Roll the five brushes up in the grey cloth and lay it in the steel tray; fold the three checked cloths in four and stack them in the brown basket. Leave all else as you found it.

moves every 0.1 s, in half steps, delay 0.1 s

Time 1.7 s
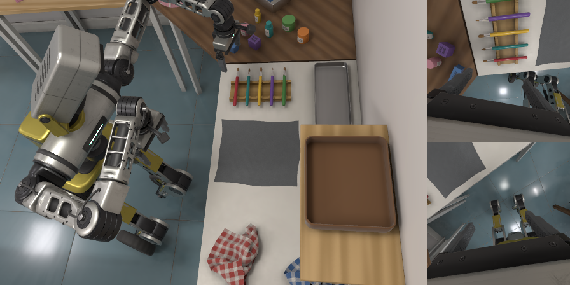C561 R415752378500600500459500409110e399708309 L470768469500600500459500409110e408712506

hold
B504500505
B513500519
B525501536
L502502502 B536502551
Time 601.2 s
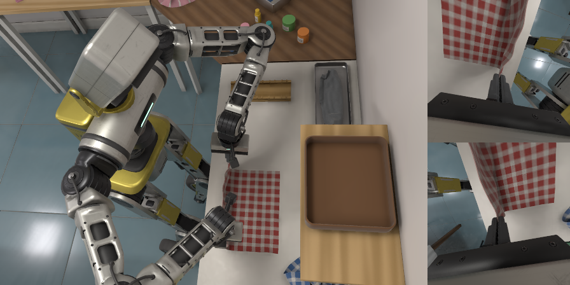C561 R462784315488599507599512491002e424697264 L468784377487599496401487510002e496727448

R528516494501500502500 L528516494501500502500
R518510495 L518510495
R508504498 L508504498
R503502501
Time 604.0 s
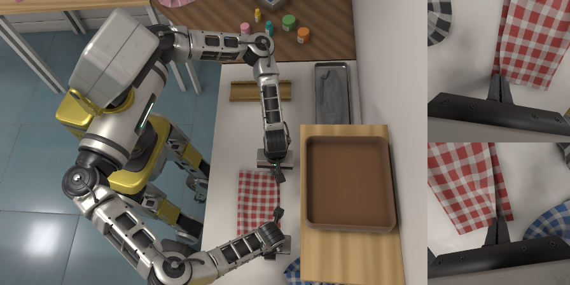C561 R494806310497600505599504490002e442713278 L501806373496600495401496511002e495732444

L500500500
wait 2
R502504499 L501502502
R504506498
R506506499 L501502502
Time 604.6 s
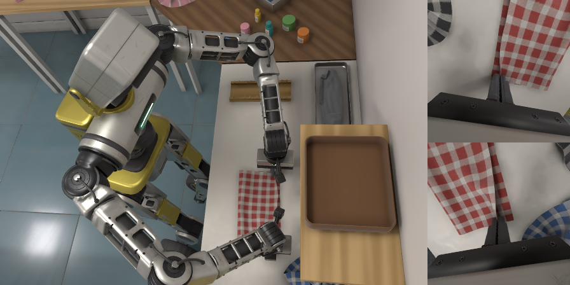C561 R495806310497600505599504490002e442713278 L501807373496600495401496511002e495732444

R510506497500500500510 L504502503500500500510
R512508496500500500508 L505502502500500500508
R512506498500500500519 L507500501500500500509
R512506498 L511500499
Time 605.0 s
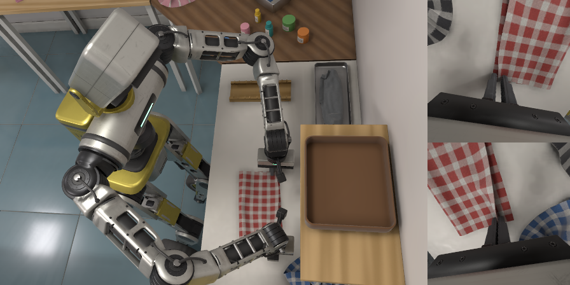C561 R497806310497600506599504490002e443714280 L502807373496600495401496510010e495732445

R512506498500500500523 L512500498500500500504
R512504498498500496500 L512498498
R515500499499500494503 L514496497
R517496498500500491500 L513496500
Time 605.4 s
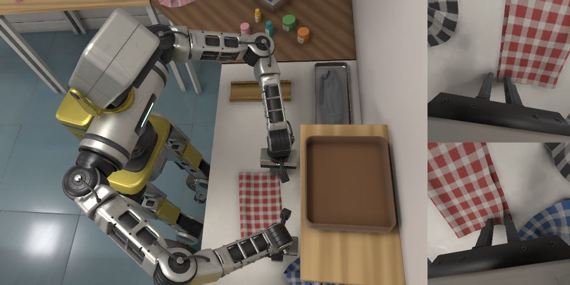C561 R500807309498600505599503490025e445715281 L504807373496600495401496510025e495732444

R517494498499500489500 L512494501501500497500
R507484496499500489500 L508484503499500494500
R500474496500500487500e484472479 L502474504499500489500
R496466493499500485500 L497466508499500485500
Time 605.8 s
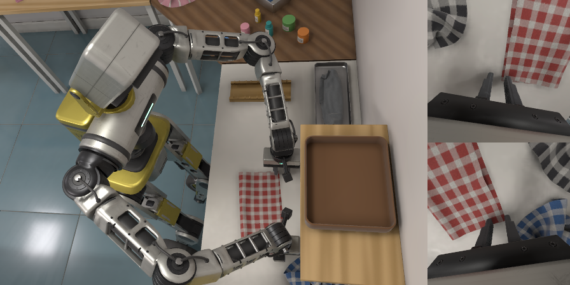C561 R502805309505600505599496490026e444714280 L507805373498600495401498511025e496731444

R493464495499498485500 L496464509499500485500
R493470495498500488500 L495470507498498488500
R494478497498500492500 L496480505500498491500
R497488499500500496500 L499490503
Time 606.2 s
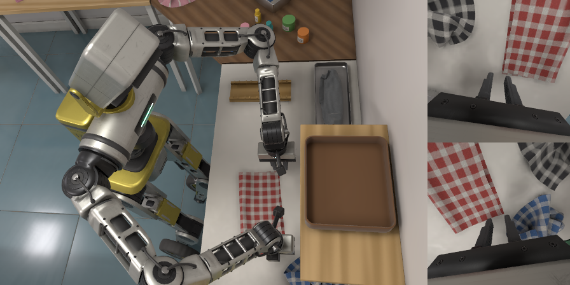C561 R501798308516599504598485490026e439707274 L506798375508599494401509510025e496728449

R500498500
hold
hold
R496500502501504502500 L498500496500504500500
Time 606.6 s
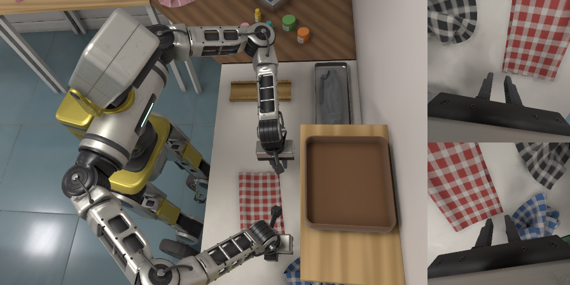C561 R501797308518598504598483490026e438706273 L506796375510599494401511510025e496727449

R492500502503508501500 L497500495501508502500
R488500507504512503500 L495502491501512502500
R484500508505516502500 L493502488503518501503
R478500514508522503500 L490502485504524503500
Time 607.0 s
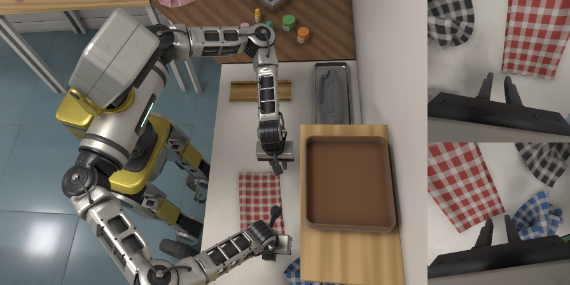C561 R499797308517598504597484484026e437706273 L505796374509599494402510515025e497727448

R473500514509528504503 L488502481505530504500
R470500516509532504500e492494493 L487502480505532504500
R469500519509532504500 L486502478505532504500
R469498519512532505500 L488502477504532503500e505492470
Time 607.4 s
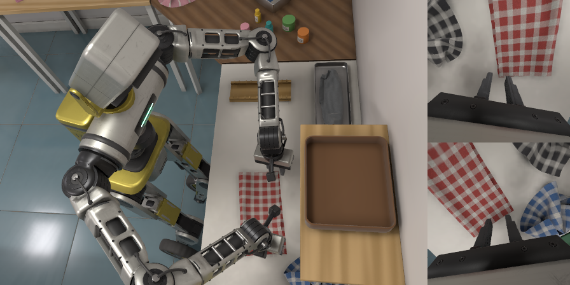C561 R494797311516598507593488464029e435706271 L503797370506600495407507536028e497727443

R471498518512532505500 L488502477504534503500
R471500518511532503500 L489500479504534503500
R472502519509532504500 L489502479505532504503
R475502520509532504500 L491504478504532503500
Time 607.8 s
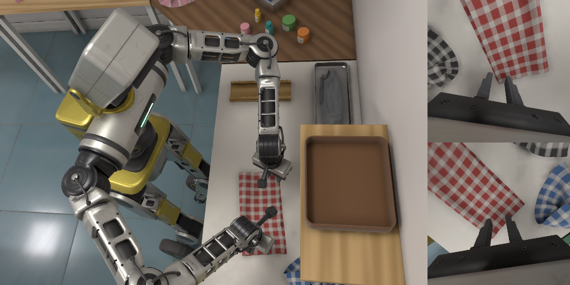C561 R487796315515598511581494442029e432706269 L500797365502600498419503558028e498726437

R476504524508532503500 L493504474504534503500
R479506529506534499500 L497506472503534501500
R483508532505534497503 L500506470500532500500
R487508532503534496500e511508508 L503508471500532500500
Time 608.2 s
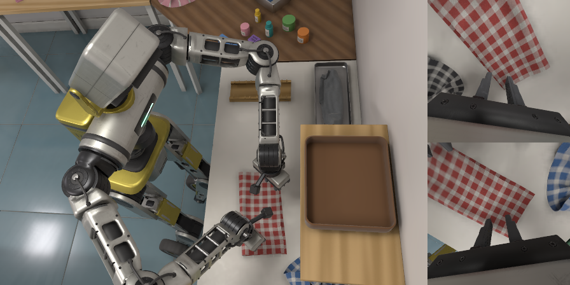C561 R482797321518598513562499421030e430709268 L499798359500600500438500579031e498726428

R488510533503534496500 L505508470500534500500
R489510535502534495500 L504508469499534498500
R489510535502534495500 L504508469499534498503
R489510535503534496500 L504508469500534500500
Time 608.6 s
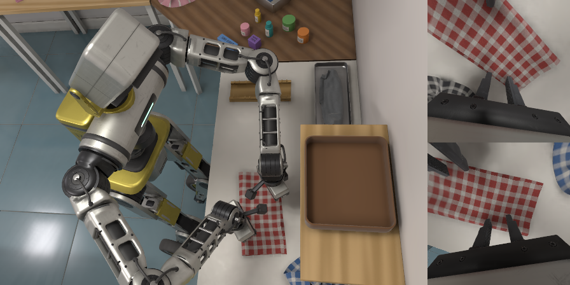C561 R479799328523597510543499410032e432711269 L499800353500600500457500590031e497727423

R489512535503534496500 L506508468500534500500
R488510533500532496500 L504510469499532498500
R489510531500532496500 L503508471499530498500
R490508528503528496500 L503506476501526497500
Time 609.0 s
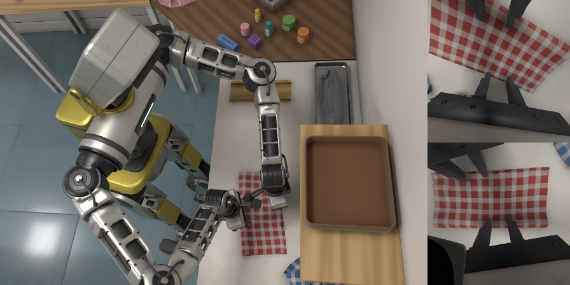C561 R477802335528596504519499402032e436718273 L500802346501600500482500598034e495727415

R492508523504522498500 L503506480502522499500
R495504516501514497500 L502504487500516500500
R497502508499508498500e509502509 L503502492500508500500
R498502505500504500500 L500502496
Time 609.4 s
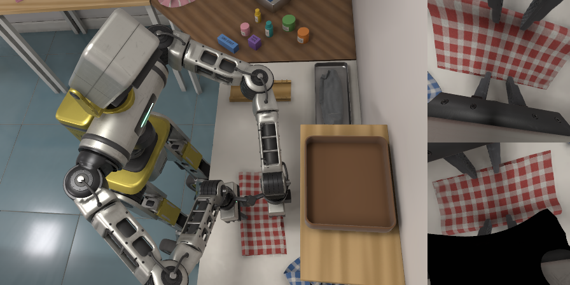C561 R475803340531595501502500400032e438724276 L501803342501600500499500600034e493728411

L499502498500502500500
hold
hold
hold
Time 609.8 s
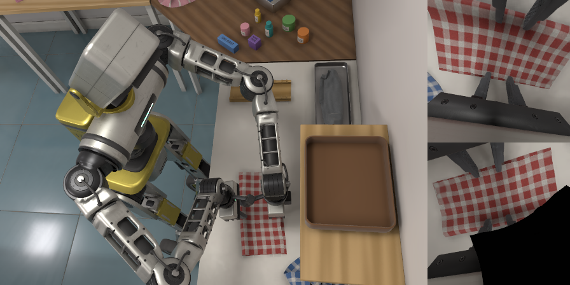C561 R475803341531595500500500400032e439723277 L501803341501600500501500600034e493728410

hold
R500504500 L500504500
R502508499499500503500 L500508500498498501500
R500512500498500505500 L500514500499498503500
R500514500501500506500 L500518500500498504500e496504493
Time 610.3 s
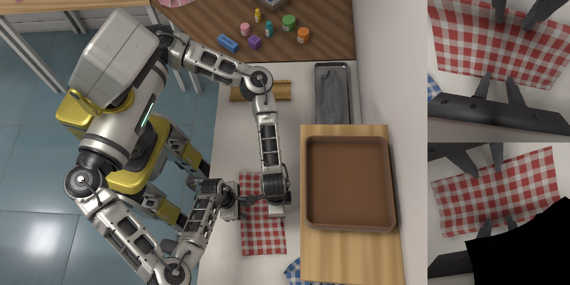C561 R475805341529596500500500400032e439724278 L501805341501600500500500600034e493729410

R500514500500500504500 L499516498
R499510498500500504500 L502510499499500503500
hold
R500502500
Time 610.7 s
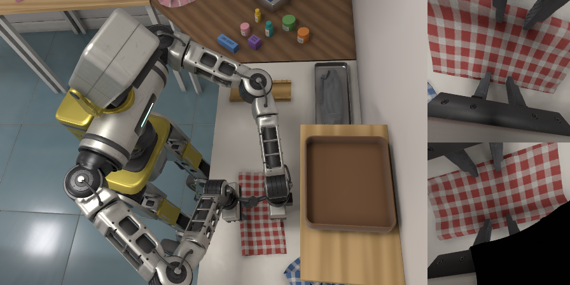C561 R475807341526597500500500400032e439725279 L501808341498600500499500600034e492730409

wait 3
L500502500
L500504500
R503502501 L498506501
L498506501
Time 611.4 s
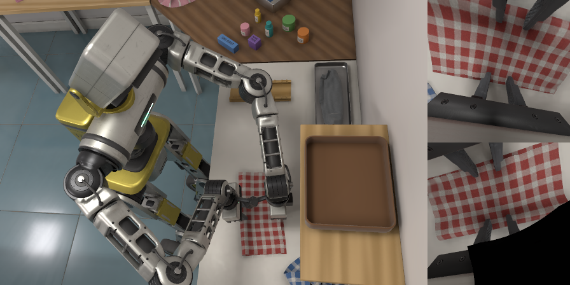C561 R475807341526597500500500400032e439725279 L501808341498600500499500600034e492730409

R500502500 L500506500
hold
R500504500500500500494 L498506501500500500492
hold
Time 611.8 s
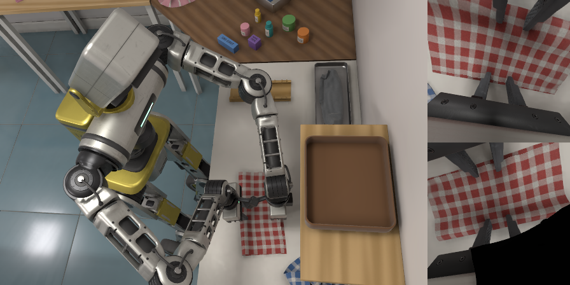C561 R475807341526597500500500400032e439725279 L501808341498600500499500600031e492730409

hold
hold
R500504500500500500493 L498506501500500500493
hold
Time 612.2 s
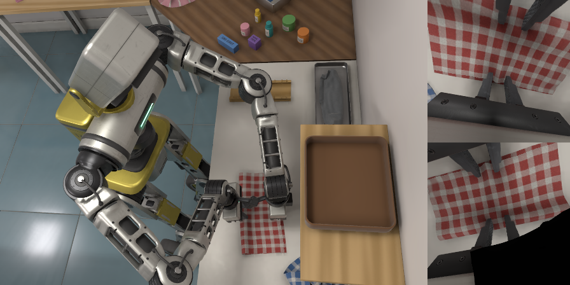C561 R475807341526597500500500400019e439725279 L501808341499600500499500600020e492730409

R502504499500500500493 L500506500500500500493
hold
R501504497500500500494 L500506500501500502494
R499504498500500500494 L498506501501500502494
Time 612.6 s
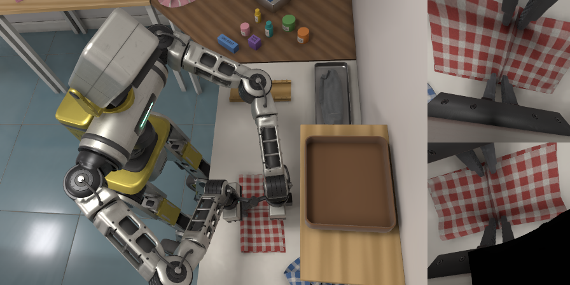C561 R475808341526597500500500400004e439725279 L501808341499600500499500600004e492730409

R500504500500500500495 L498506501500500500495
hold
hold
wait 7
R495502498 L494504501
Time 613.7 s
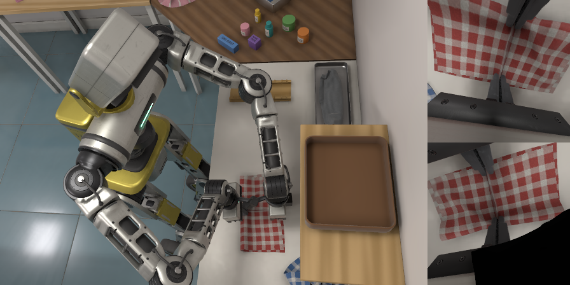C561 R475807341526596500500500400002e439725279 L501808341499600500499500600002e492730409

R490500498501500502500 L488502499501502502500
R481500499 L479502500500502504500
R473498501 L470500500
R466498500499500503500 L467500502
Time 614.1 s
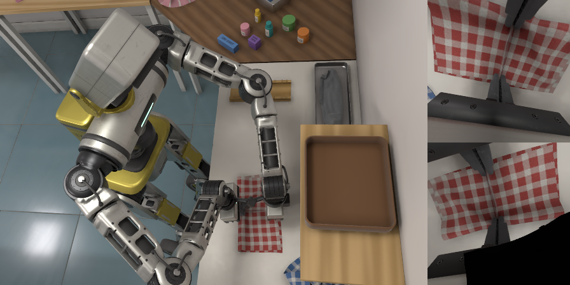C561 R472807341526597500500500400002e438725278 L498808341497600500500500600002e492730409

R465500498 L465500503501500502500
R466500500 L466500500502500504500
R467500502 L466502500500500504500
R470502500 L469502501
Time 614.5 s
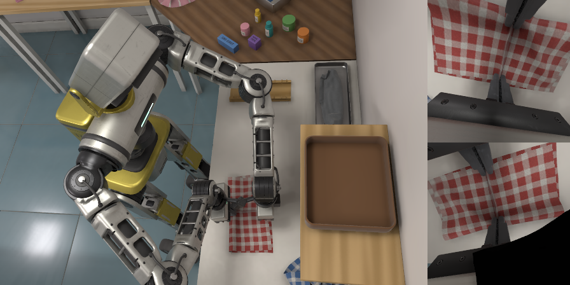C561 R465807341525597500500500400002e436726276 L491808341496600500500500600002e492731410

R475502500501500502500 L476502501
R484502499 L484504499501500502500
R493504499 L491504500
hold
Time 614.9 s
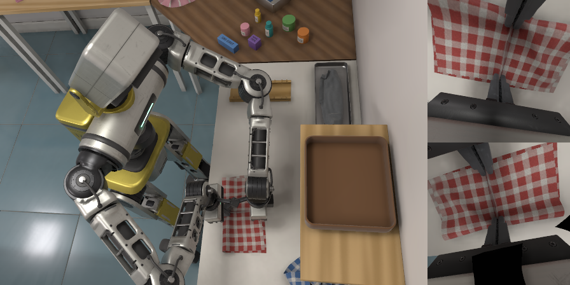C561 R460807341524597500500500400002e434728275 L486808341495600500500500600002e492732410

hold
L500504500
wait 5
L500504500500500500510
hold
hold
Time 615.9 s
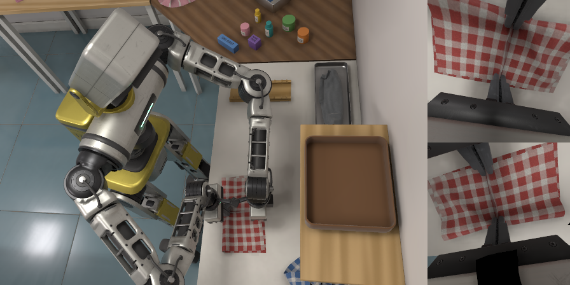C561 R460807341524597500500500400002e434728275 L486808341495600500500500600012e492732410

hold
L500504500500500500510
hold
L500504500501500502512
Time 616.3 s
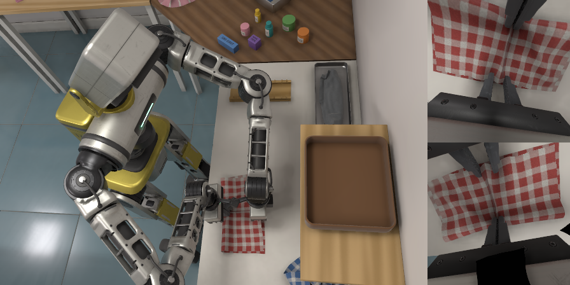C561 R460807341524597500500500400002e434728275 L486808341495600500500500600022e492732410

hold
L500504500500500500500
hold
hold
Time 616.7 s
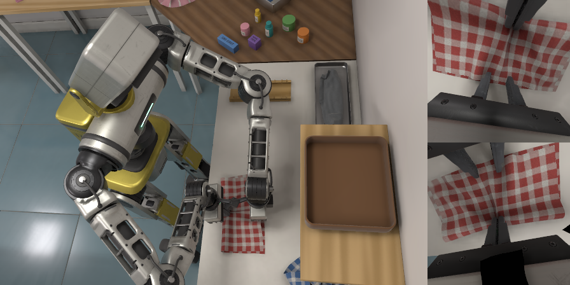C561 R460807341524597500500500400002e434728275 L486808341495600500500500600034e491732410

hold
L503498501499500503500
L503498501499500507500
L506498499500500513500
L509496500500500518500
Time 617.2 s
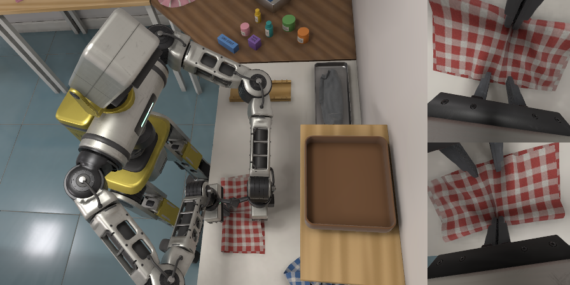C561 R460807341524597500500500400002e434728275 L486808341491600500500500600034e492732410

L509498500499500519500
L507500501499500516500
L504502500501500511500
L502504499
